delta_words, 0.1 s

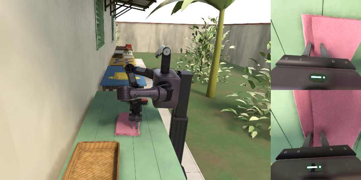R 22 803 1415, -5 100 0, -100 -5 2, 31. L 17 802 1239, -5 100 1, -100 -5 2, 30. Base. Camera 1625, 1 35 94, 100 -3 0

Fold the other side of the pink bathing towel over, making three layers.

R down 3 tipaway 0 close 3 L down 3 near 1 close 10 B500500500
